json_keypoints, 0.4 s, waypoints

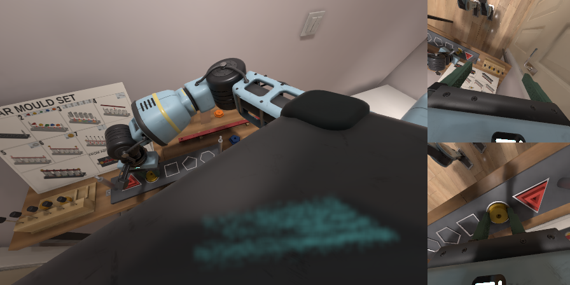R 425 25 33, 0 0 -100, 49 87 0, 38. L 297 314 458, 0 0 -100, 0 100 0, 110. Base. Head -36 55. Camera 113 -42 547, 47 -33 -82, -58 -81 0
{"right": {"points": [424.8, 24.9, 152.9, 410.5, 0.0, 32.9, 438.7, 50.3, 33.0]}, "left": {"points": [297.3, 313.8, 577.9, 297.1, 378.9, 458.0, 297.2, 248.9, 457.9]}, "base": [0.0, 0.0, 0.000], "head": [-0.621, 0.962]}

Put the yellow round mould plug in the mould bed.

{"right": {"points": [424.8, 24.5, 152.9, 408.0, -4.4, 32.8, 441.1, 54.6, 33.0]}, "left": {"points": [297.3, 313.8, 578.1, 297.2, 378.9, 458.2, 297.3, 248.9, 458.1]}, "base": [0.1, 0.1, 0.000], "head": [-0.619, 0.962]}
